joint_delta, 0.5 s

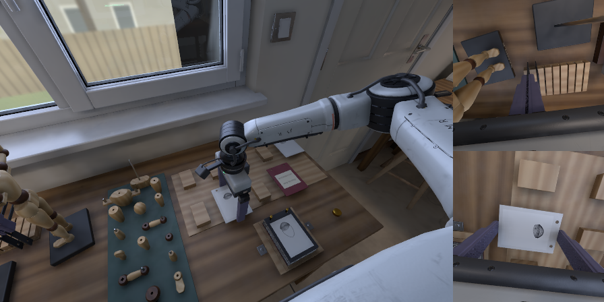R joints 85 38 -108 102 -98 71 -25, 437 -169 36, 0 0 -100, 100 2 0, 123. L joints 87 56 -98 77 90 -74 26, 547 402 99, 10 -1 -100, -10 100 -2, 2. Torso joints 379. Base. Camera 145 -31 571, 66 -27 -70, -38 -92 0

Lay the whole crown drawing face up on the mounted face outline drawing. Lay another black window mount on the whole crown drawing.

R551600515624541557507497 L580508535510520392498498 T503 B500500500
